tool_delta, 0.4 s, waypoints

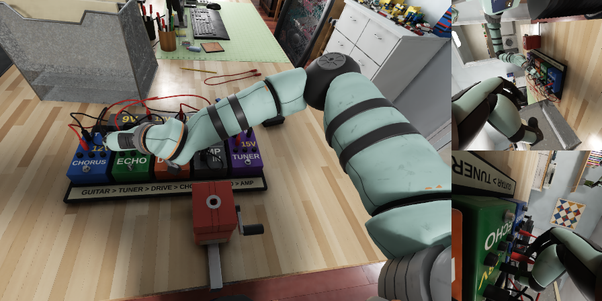R -220 388 348, -38 54 75, -92 -13 -37, 2, tips 14 28 91, 15 47 91, 6 38 53. L -545 182 95, -8 64 76, -99 1 -12, 20, tips 13 -17 91, 14 -62 92, 5 -37 62. Base. Head -24 38. Camera 482, 7 77 64, 100 -10 0

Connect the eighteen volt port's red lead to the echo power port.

R504500503500500500498t500505498i501496498m500500500 L500500500500500500499t500500500m500500500 B500500500
